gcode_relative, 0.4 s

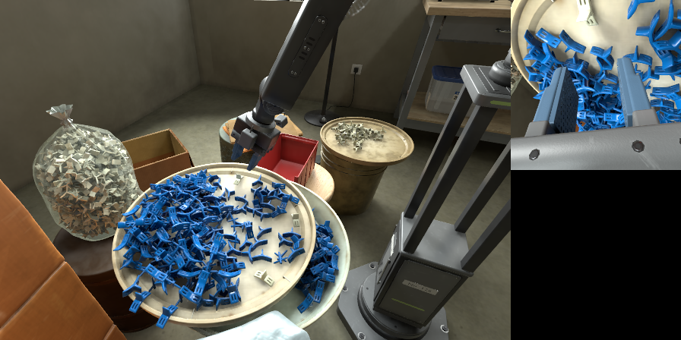R 511 162 705, 33 13 -93, -94 12 -32, 38. Camera 257 641 1086, 34 -72 -61, -91 -42 -2

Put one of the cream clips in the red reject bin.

G91 G1 X11.1 Y3.4 Z-15.4 A-2.1 B0.5 C5.2 S38.3
